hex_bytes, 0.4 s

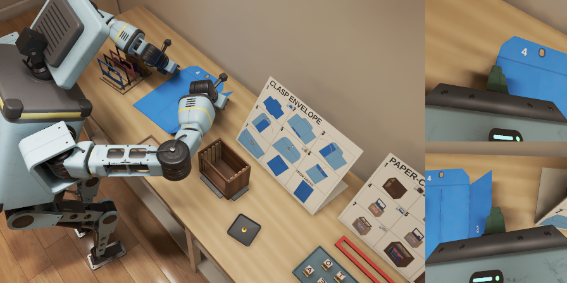R 19 1130 1012, 31 84 44, 84 -3 -53, 0. L -174 1216 1293, 43 82 39, 74 -7 -66, 0. Base. Camera 1234, -1 81 59, 100 1 0

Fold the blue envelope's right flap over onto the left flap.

9405886F081A80C817FFA800800800800800800FFE800800800
